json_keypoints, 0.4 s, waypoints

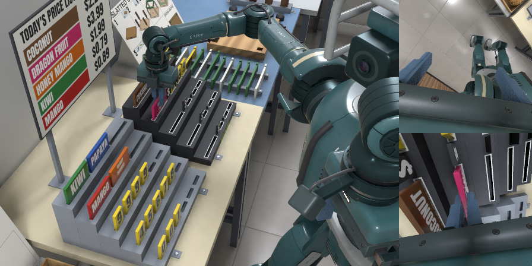R 388 -506 160, 0 0 -100, -86 51 0, 7. L 268 319 543, 0 0 -100, 0 -100 0, 110. Base. Camera 516 598 1025, -17 -73 -67, -98 21 1
{"right": {"points": [388.1, -505.6, 280.5, 399.6, -513.1, 160.5, 376.3, -499.2, 160.5]}, "left": {"points": [267.9, 318.8, 663.1, 268.1, 253.7, 543.1, 268.1, 383.7, 543.0]}, "base": [0.0, 0.0, 0.000]}

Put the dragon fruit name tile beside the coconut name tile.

{"right": {"points": [388.3, -505.7, 280.8, 407.9, -518.0, 160.8, 368.1, -494.4, 160.8]}, "left": {"points": [268.3, 318.3, 663.0, 268.5, 253.2, 543.1, 268.5, 383.2, 543.0]}, "base": [-0.1, 0.0, 0.000]}
